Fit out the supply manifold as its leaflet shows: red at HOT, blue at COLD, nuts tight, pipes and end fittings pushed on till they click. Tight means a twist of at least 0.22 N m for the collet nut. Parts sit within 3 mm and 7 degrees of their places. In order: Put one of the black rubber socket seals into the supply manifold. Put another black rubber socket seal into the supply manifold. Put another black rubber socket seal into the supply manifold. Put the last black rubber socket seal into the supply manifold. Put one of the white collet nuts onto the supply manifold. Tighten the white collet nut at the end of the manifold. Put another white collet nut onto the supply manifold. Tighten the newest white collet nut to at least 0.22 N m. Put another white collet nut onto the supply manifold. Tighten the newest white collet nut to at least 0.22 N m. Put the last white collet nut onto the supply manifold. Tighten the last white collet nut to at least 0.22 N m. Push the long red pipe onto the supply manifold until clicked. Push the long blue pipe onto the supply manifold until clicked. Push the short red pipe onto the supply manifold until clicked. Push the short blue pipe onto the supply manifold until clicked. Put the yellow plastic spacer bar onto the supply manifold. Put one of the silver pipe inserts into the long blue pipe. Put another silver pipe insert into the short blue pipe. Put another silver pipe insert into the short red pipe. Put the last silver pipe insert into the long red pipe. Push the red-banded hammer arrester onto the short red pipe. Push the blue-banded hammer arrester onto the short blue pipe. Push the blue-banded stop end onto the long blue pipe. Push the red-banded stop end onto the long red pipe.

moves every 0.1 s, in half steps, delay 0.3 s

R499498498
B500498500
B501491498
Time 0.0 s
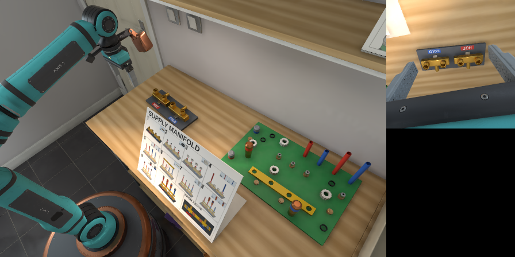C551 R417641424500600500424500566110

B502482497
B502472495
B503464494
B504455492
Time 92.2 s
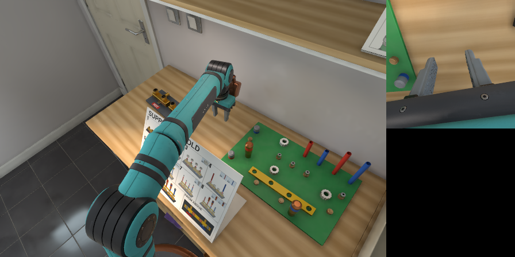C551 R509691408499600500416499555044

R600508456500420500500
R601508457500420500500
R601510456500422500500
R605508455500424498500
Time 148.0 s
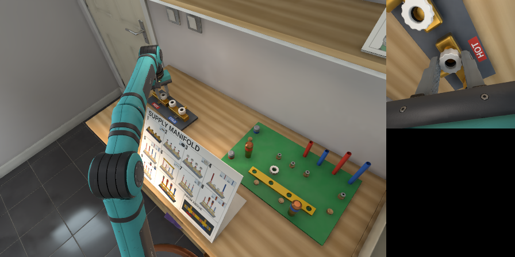C551 R439695453500600500405500469033

R499498496500632500500
R499498498502632499500
R501498497500632500500
R500498497500632500500
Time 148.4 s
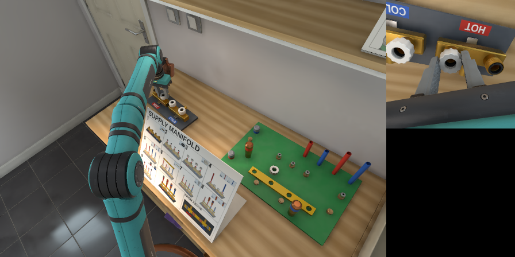C551 R439695453500600500412500548033

R499498497500632500500
R499498497500632500500
R498498498500632500500
R500498498500632500500
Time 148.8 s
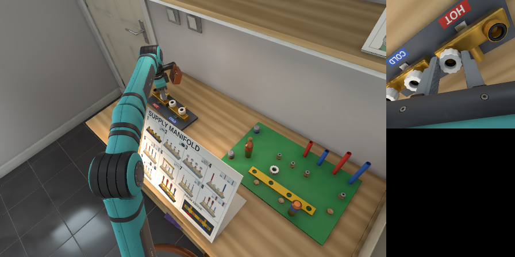C551 R439695453500600500475500597033

R499498498500632500500
R501498497500632500500
R500498497500632500500
R500498497500610500500
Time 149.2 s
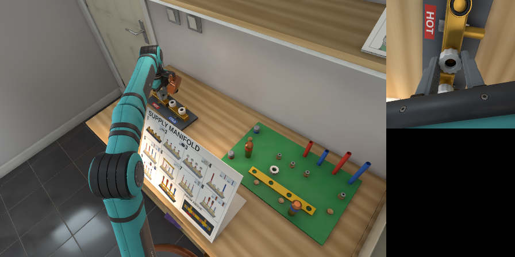C551 R439695453500600500553500585033

R499498497500568500500
R499498497500528500510
hold
hold
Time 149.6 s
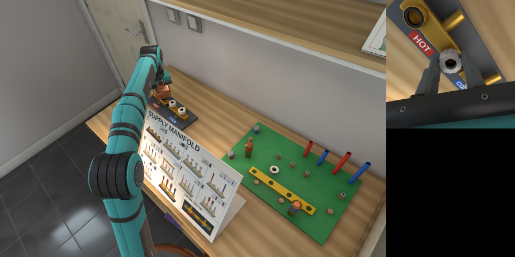C551 R439695453500600500597500526033

hold
R501496496500480500500
R501496496500436500500
R500496498500396500500
R499496497500374500500
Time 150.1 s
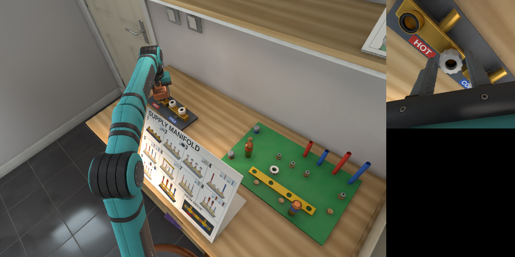C551 R439695453500600500598500520043

R499496497500370500500
R500496497500368500500
R500496497502368499500
R499498498502368499500
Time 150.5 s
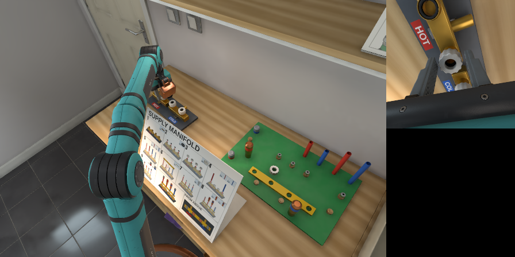C551 R439695453500600500576500565043

R499498496502368500500
R500496496500368500500
R501496496500368500500
R501496498500368500500
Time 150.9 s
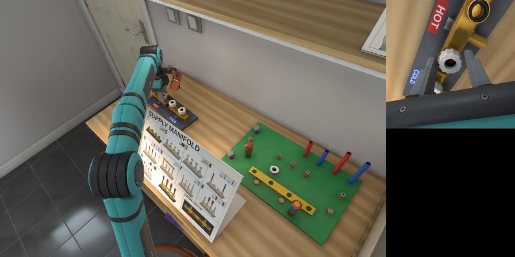C551 R439695453500600500505500600043

R499498497500368500500
R500496497500368500500
R499496498501368502500
R499496498501368502500
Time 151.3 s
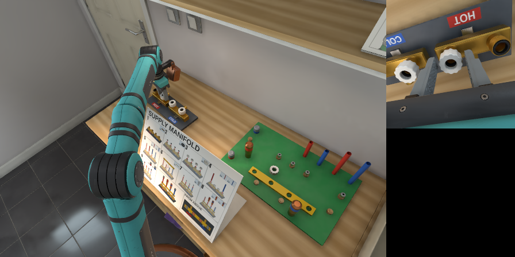C551 R439695453500600500424500564043

R500498498500368500500
R500498496500368500500
R501496496500368500500
R501496498500368500500
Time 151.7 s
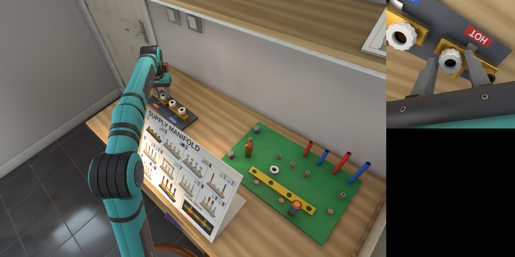C551 R439695453500600500400500499043

R500496497500368500500
R499496499500368500500
R501496497500368500500
R501496497500370500500
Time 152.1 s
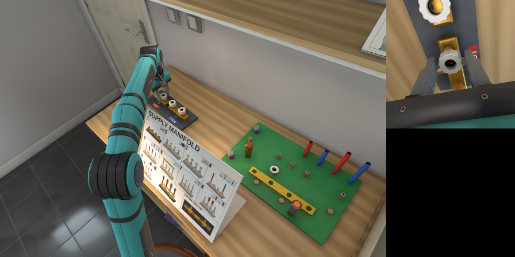C551 R439695453500600500433500426043

R500498498498370500500
R498498498498368500500
R499498498500368500500
R499496497500368500500
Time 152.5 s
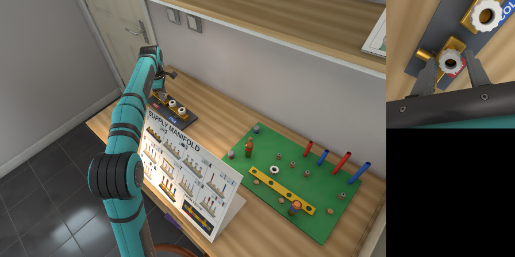C551 R439695453500600500508500400043

R501496496500372500497
R500496497500404500497
R501498497500448500482
R499496498
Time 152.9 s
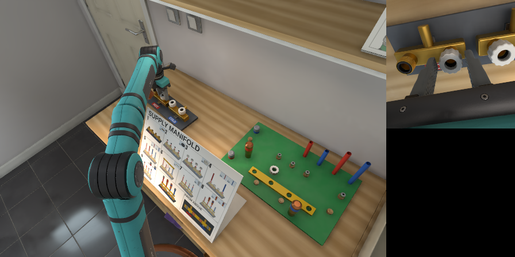C551 R439695453500600500578500437043

hold
hold
R500496498500546500490
R499496496500592500500
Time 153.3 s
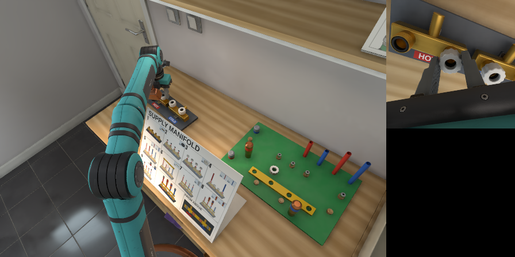C551 R439695453500600500597500475033

R499496496500626500500
R498496496500632500500
R500496497500632500500
R500496497500632500500
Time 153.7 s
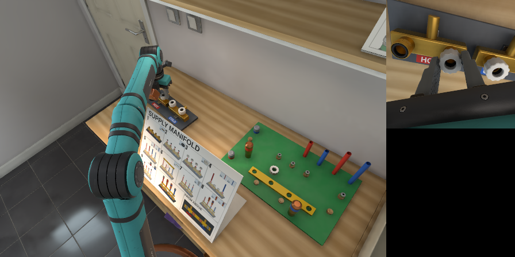C551 R439695453500600500588500453033

R499496497500632500500
R499496498500632500500
R500496498500632500500
R499496496500632500500
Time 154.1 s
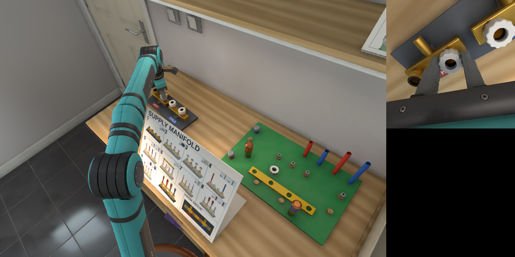C551 R439695453500600500527500404033

R499496496500632500500
R500496496500632500500
R500496497500632500500
R500498497500632500500
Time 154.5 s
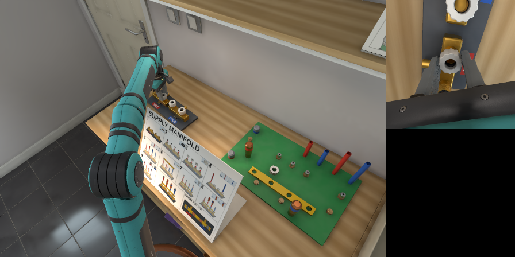C551 R439695453500600500448500415033

R499498497500632500500
R498498498500632500500
R500498496500632500500
R499498496500630500500
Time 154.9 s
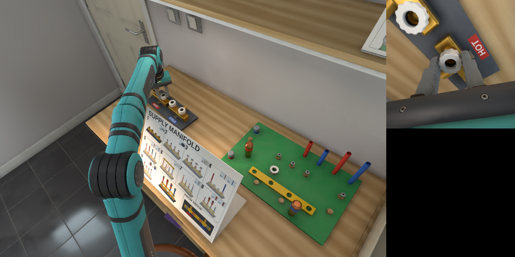C551 R439695453500600500402500479033

R498498496500630500500
R499498496500632500500
R500498497500632500500
R499498497500632500500
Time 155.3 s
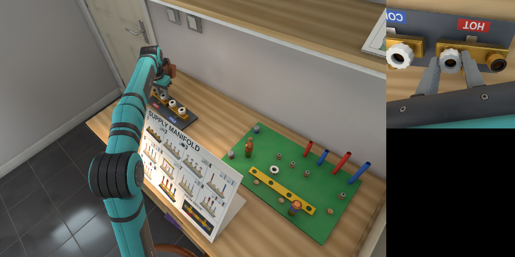C551 R439695453500600500418500557033

R499498497500632500500
R499498496500632500500
R500498496500632500500
R499498496500632500500
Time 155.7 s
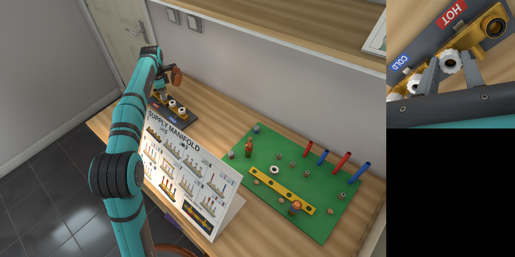C551 R439695453500600500495500600033

R498498496500632500500
R499498496500632500500
R500498497500612500500
R499498497500570500500
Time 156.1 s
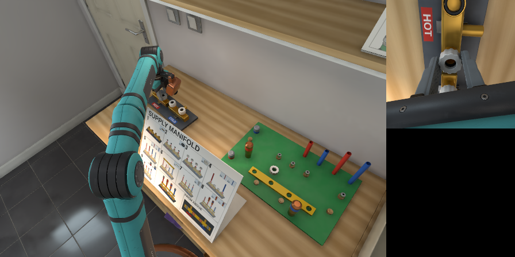C551 R439696453500600500561500579033

R499498497500528500510
hold
hold
hold
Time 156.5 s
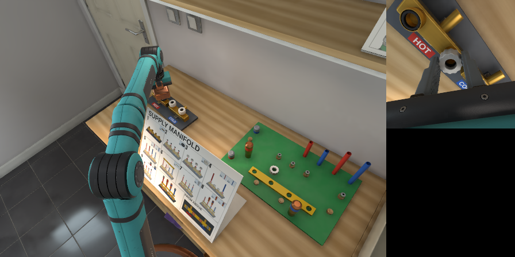C551 R439696453500600500598500522033

R501496496500478500500
R500496498500436500500
R500496498500394500500
R499496497501372498500
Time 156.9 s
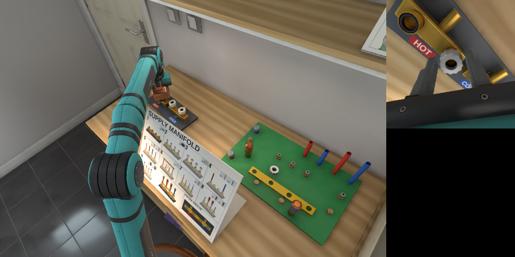C551 R439696453500600500598500520043

R499496497501366498500
R500496497501364498500
R500496497500364500500
R501496497500364500500
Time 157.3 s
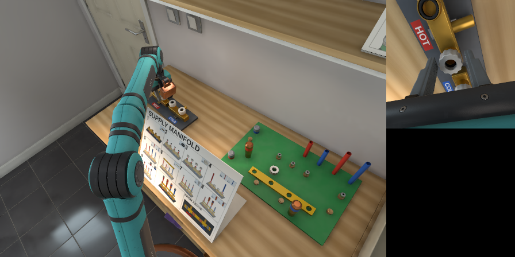C551 R439696453500600500568500573043

R499496496500364500500
R500496498500364500500
R498498498500366500500
R499498497502366501500
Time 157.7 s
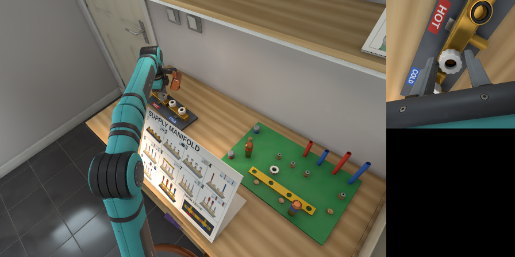C551 R439696453500600500501500600043

R500498497502366501500
R500496497501364501500
R501496497500364500500
R499496498500364500500
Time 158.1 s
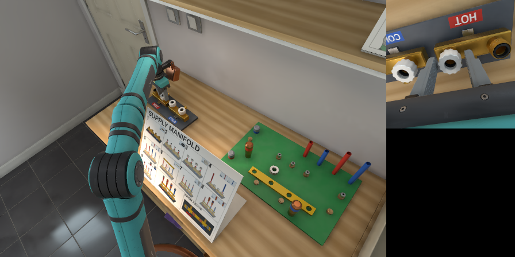C551 R439696453500600500427501568043

R500496496500366500500
R500496498500366500500
R501496496500366500500
R501496498500364500500
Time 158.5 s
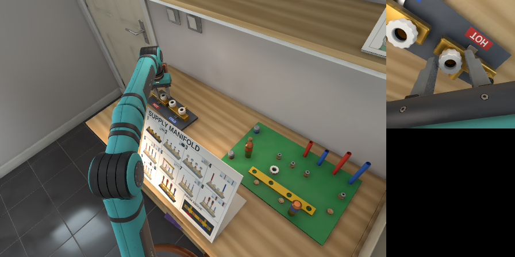C551 R439696453500600500402500481043

R500496497500364500500
R499496498500364500500
R499498498500366500500
R499498496500382500497
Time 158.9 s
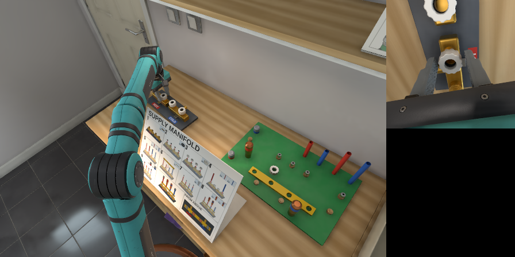C551 R439696453500600500440500420043

R500498496498426500497
R501496496498468500484
hold
R501496498500500500500
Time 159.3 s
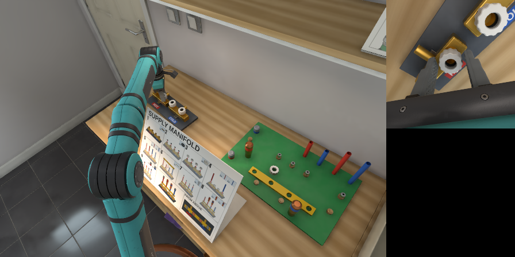C551 R439696453500600500517500401040

hold
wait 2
R499496497500546500500
R499496497500590500500
R499496498500624500500
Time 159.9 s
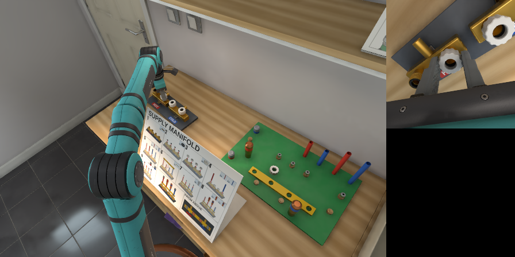C551 R439696453500600500531500405033

R500496498500630500500
R500496498500630500500
R499496498500630500500
R501496497500630500500
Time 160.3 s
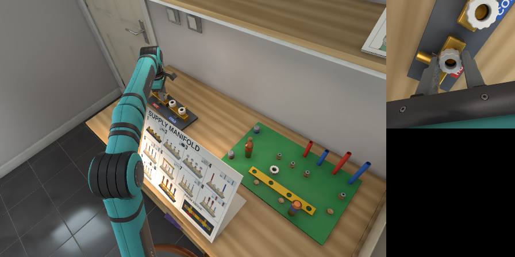C551 R439696453500600500469500405033

R500496497500630500500
R501496498501630498500
R501496498501632498500
R500496498500632498500
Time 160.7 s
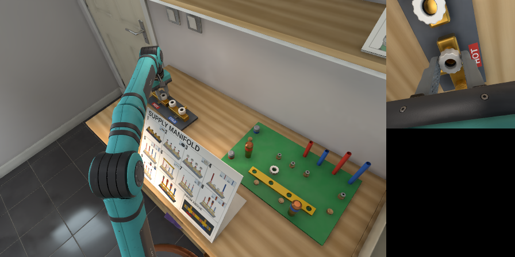C551 R439696453500600500415500448033

R500496496500634500500
R499496496500632500500
R500496496500632500500
R501498497502632499500
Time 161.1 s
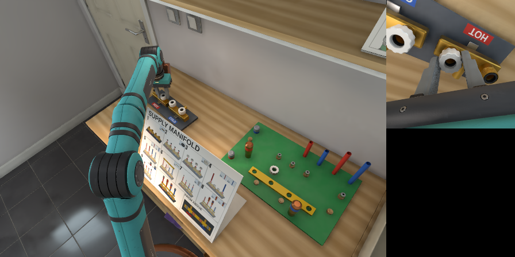C551 R440696453500600500406500534034

R500498497500634500500
R500498497500620500500
R501498498498580499500
R500498498500538500500
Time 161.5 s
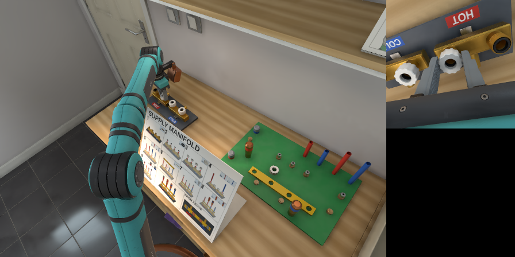C551 R440696453500600500451500587033

hold
hold
hold
R500496498500502500511
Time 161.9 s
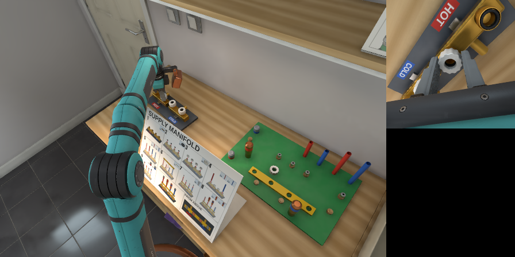C551 R440696453500600500493500600033

hold
hold
R500496496502500500500
hold
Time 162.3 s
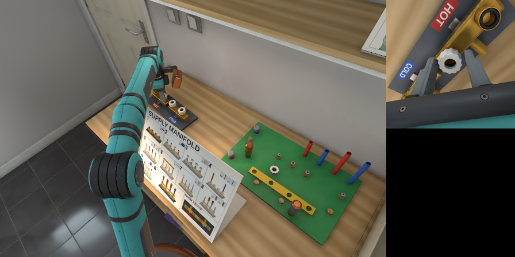C551 R440696453500600499494501600044

hold
hold
R500476498
R500454496
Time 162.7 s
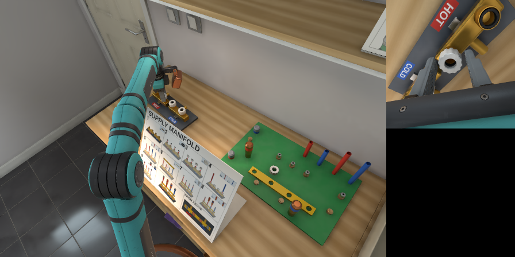C551 R440696453500600500494500600044

R506440492
R517446485500500500503
R542460466
R569470448500498500500
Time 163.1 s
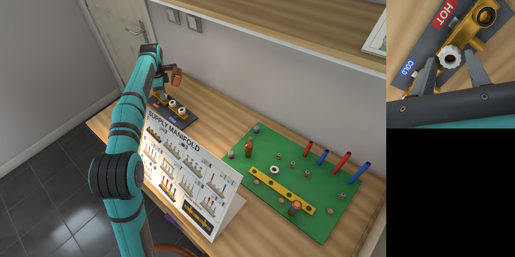C551 R440691453500600500494500600044

R592478431500494500500
R601486424500488500500
R604492421500480502500
R604494419499474506500
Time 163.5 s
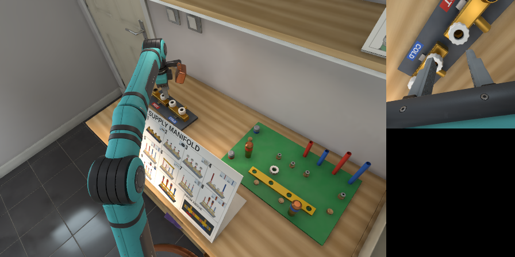C551 R448685447500600500493500600047

R605494420497468510500
R605494420496464510500
R604496420495462511500
R604494417495460511500
